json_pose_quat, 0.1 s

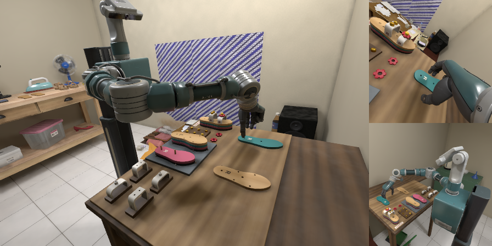R 612 5 78, 1 1 -100, 14 99 1, 63, tips 15 8 124, 24 86 126, 7 86 126, -10 40 66, -21 39 59. Base. Camera 698 -644 390, -44 81 -39, 89 45 -9
{"arm": {"position": [0.612, 0.005, 0.078], "rotation": [0.002, 0.068, 0.998, 0.007], "gripper": 0.063, "thumb": [0.015, 0.008, 0.124], "index": [0.024, 0.086, 0.126], "middle": [0.007, 0.086, 0.126], "ring": [-0.010, 0.040, 0.066], "little": [-0.021, 0.039, 0.059]}, "base": [0.000, 0.000, 0.000]}

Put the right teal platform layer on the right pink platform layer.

{"arm": {"position": [0.642, 0.029, 0.062], "rotation": [0.004, 0.065, 0.998, 0.007], "index": [0.024, 0.086, 0.125]}}
